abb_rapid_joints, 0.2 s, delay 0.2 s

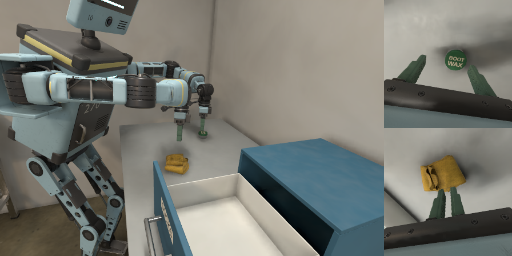R joints 114 -8 -100 76 -91 95 -104, 449 67 113, 3 -27 -96, -14 95 -27, 12. L joints 116 55 -106 95 -89 76 -132, 516 342 86, -1 0 -100, -14 99 0, 85. Torso joints 435. Base. Camera 653 -749 500, -16 92 -37, 98 20 5
T_ROB_R: MoveAbsJ [113.6,-8.2,-100.3,75.9,-90.8,95.3,-104.3], vmax, fine, tool0;
T_ROB_R: g_MoveTo 11.9;
T_ROB_L: MoveAbsJ [115.8,55.0,-106.2,94.8,-89.5,76.3,-132.4], vmax, fine, tool0;
T_ROB_L: g_MoveTo 84.8;
Set_torso [434.8];
Set_base [0.0,0.0,0.0];

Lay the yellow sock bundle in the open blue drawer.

T_ROB_R: MoveAbsJ [111.2,-8.9,-102.1,74.5,-92.6,93.2,-104.5], vmax, fine, tool0;
T_ROB_R: g_MoveTo 4.8;
T_ROB_L: MoveAbsJ [113.8,56.0,-106.5,91.5,-90.2,74.3,-136.3], vmax, fine, tool0;
Set_base [0.2,0.0,0.0];
